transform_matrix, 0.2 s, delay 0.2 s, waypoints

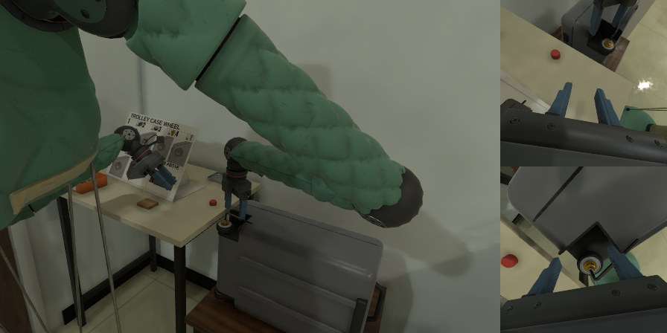R 605 -236 58, 0 0 -100, -62 -78 0, 80. L 601 5 111, 12 -70 -70, -99 -17 0, 40. Base. Camera -261 -534 559, 90 26 -35, 31 -95 7
right matrix: 0.782 -0.623 0.000 0.605 -0.623 -0.782 0.002 -0.236 -0.001 -0.001 -1.000 0.058; gripper: 0.080
left matrix: 0.118 -0.986 0.122 0.601 -0.691 -0.170 -0.703 0.005 0.713 -0.002 -0.701 0.111; gripper: 0.040
base: 0.000 0.000 0.000

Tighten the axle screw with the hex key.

right matrix: 0.821 -0.570 -0.006 0.541 -0.570 -0.821 0.000 -0.183 -0.005 0.004 -1.000 0.058
left matrix: 0.118 -0.985 0.122 0.601 -0.691 -0.170 -0.703 0.005 0.713 -0.001 -0.701 0.110
